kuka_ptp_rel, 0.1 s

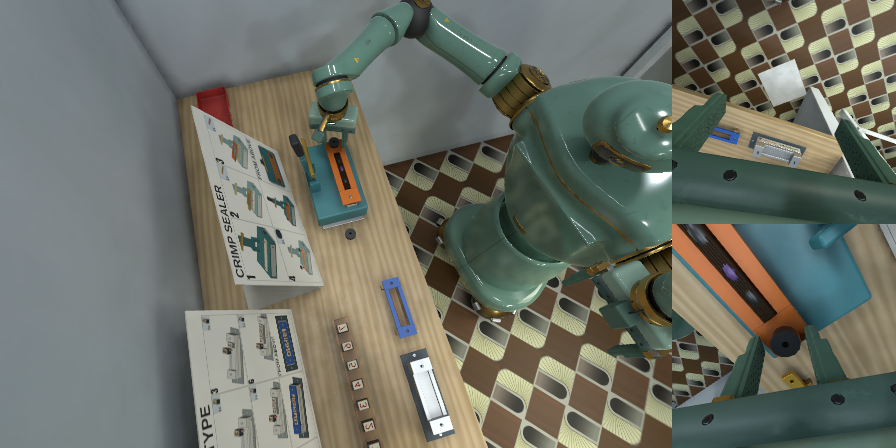R joints 141 56 -111 90 -112 113 -65, 600 -360 97, 0 -1 -100, 86 -52 0, 42. L joints 156 55 -78 119 -107 153 -167, 381 239 277, 0 0 -100, 0 100 0, 110. Torso joints 91. Base. Camera 794 150 876, -13 -35 -93, -92 38 -2

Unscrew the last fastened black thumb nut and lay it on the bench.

R: PTP_REL {A1 -0.55, A2 -0.12, A3 0.85, A4 -0.05, A5 -0.85, A6 0.90, A7 11.66}
L: PTP_REL {A1 0.05, A2 -0.05, A3 -0.06, A4 -0.08, A5 -0.02, A6 0.02, A7 -0.05}
